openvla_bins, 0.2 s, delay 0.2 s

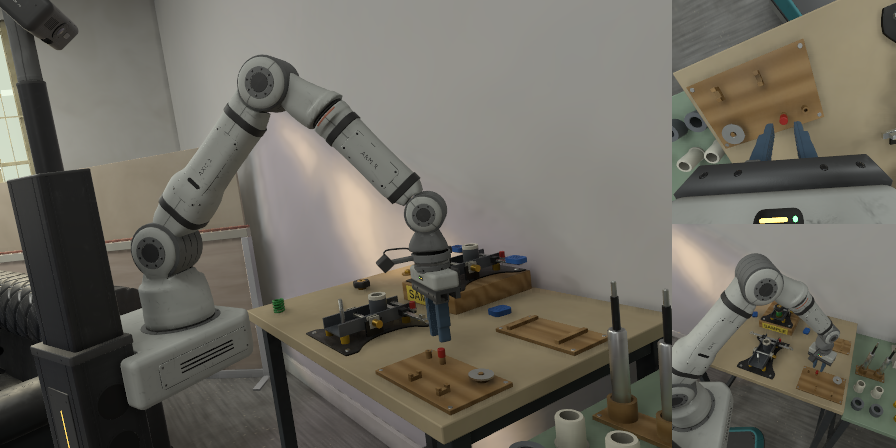R 191 198 959, 14 98 13, -23 -10 97, 28. Base. Camera 417, -14 -98 -13

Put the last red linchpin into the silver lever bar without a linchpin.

129 132 128 128 128 128 65 128 128 128
